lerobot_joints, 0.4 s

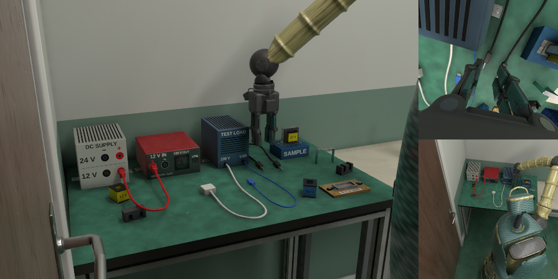R joints 138 35 15 105 131 48 55, 717 -359 102, -3 2 -100, -47 -88 0, 32. Torso joints 636. Base. Camera 23 639 505, 64 -70 -32, -74 -68 -1
{"j1.pos": 138.1, "j2.pos": 34.7, "j3.pos": 14.5, "j4.pos": 104.7, "j5.pos": 130.5, "j6.pos": 48.5, "j7.pos": 54.5, "grip.pos": 28, "t1.pos": 636.0, "forward.pos": 0.0, "left.pos": 0.0, "turn_left.pos": 0.0}

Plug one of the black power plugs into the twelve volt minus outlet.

{"j1.pos": 138.5, "j2.pos": 36.4, "j3.pos": 10.6, "j4.pos": 105.8, "j5.pos": 129.3, "j6.pos": 46.0, "j7.pos": 58.5, "grip.pos": 28, "t1.pos": 636.0, "forward.pos": 0.0, "left.pos": 0.0, "turn_left.pos": 0.0}
